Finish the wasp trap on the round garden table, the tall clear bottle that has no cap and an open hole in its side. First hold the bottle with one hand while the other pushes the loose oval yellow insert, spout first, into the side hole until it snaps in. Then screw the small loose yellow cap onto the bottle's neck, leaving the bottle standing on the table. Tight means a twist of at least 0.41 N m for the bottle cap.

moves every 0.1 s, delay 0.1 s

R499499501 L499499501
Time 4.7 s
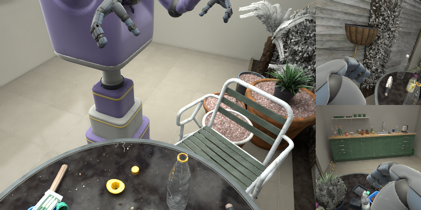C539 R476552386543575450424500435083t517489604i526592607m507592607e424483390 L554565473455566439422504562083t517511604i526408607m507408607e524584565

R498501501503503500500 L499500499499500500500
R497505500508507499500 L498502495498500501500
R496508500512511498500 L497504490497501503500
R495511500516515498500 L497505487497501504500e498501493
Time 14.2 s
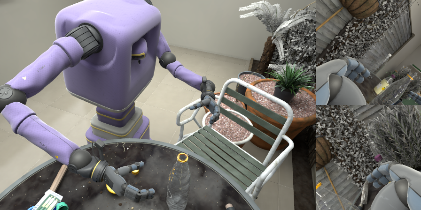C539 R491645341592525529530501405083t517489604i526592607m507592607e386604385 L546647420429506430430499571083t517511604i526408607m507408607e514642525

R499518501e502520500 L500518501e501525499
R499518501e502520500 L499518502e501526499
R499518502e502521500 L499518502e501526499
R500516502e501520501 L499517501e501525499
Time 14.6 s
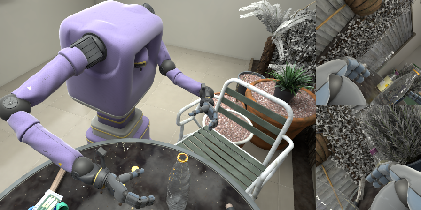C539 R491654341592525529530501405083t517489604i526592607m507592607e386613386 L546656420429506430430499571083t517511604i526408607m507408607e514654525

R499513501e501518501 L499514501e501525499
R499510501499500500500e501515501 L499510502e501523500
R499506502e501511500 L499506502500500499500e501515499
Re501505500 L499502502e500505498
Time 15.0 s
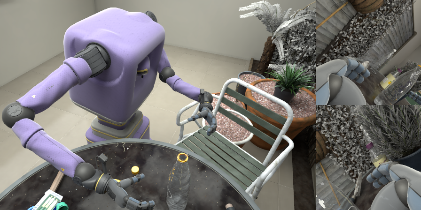C539 R491661341592525529530500405083t517489604i526592607m507592607e386621386 L546663420429506430430499571083t517511604i526408607m507408607e514666525

Le500499498
L499499501
hold
hold
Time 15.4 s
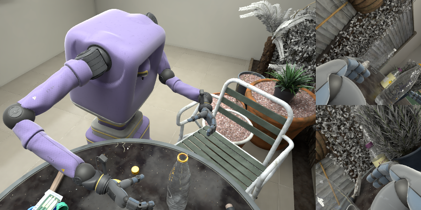C539 R491661342592525529530500405083t517489604i526592607m507592607e386622387 L546664420429506430430500571083t517511604i526408607m507408607e514667525

hold
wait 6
R507500502500499500500
R516503503
R524504504500499500500
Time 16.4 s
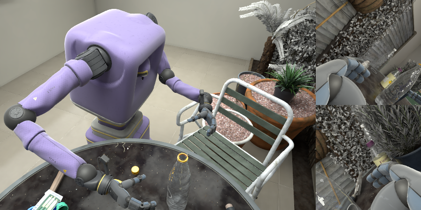C539 R493662342592525530531500405083t517489604i526592607m507592607e387623386 L546664420429506430430500571083t517511604i526408607m507408607e514667525

R528505505500498500500
R527503506
R525501507
R524500509
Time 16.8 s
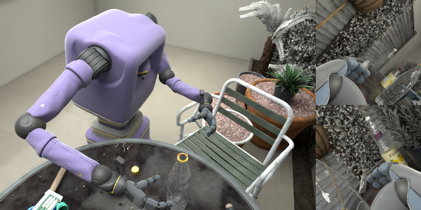C539 R505664344592525532533500405083t517489604i526592607m507592607e394629383 L546664420429506430430500571083t517511604i526408607m507408607e514667525

R523498510
R520497509
R515498507
R508498505
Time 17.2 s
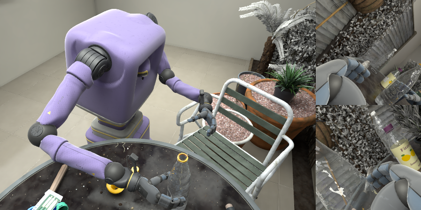C539 R515665347592525532533500405083t517489604i526592607m507592607e400640385 L546664420429506430430500571083t517511604i526408607m507408607e514667525

hold
hold
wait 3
R498497501
R497497502
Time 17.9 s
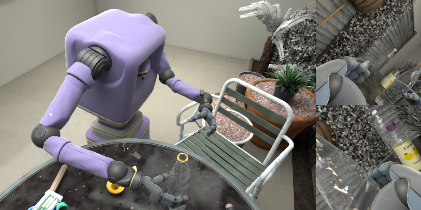C539 R517665348592525532533500405083t517489604i526592607m507592607e402643386 L546664420429506430430500571083t517511604i526408607m507408607e514667525

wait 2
R500498501
Rt500503501i500497500m500497500
Rt500504501i500495500m500495500
Rt500504501i500495500m500495500
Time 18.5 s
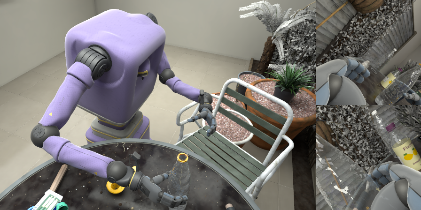C539 R516664348592525532533501405083t517489604i526591607m507591607e401643386 L546664420429506430430500571083t517511604i526408607m507408607e514667525

Rt500505501i500495500m500495500
Rt500506500i500495500m500495500
Ri500495500m500495500
Rt500504500i500495500m500495500
